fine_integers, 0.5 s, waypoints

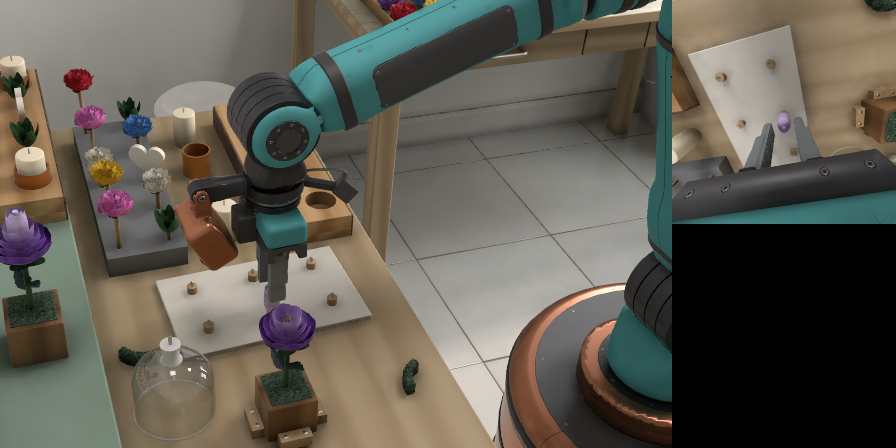R 716 204 64, 0 0 -100, -27 96 0, 29. Camera 765 1137 835, -11 -80 -59, -99 10 5
71598,20440,6379,-4256,31108,-21,2869

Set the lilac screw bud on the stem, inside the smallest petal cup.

71580,20472,5663,-4260,31106,-20,2569
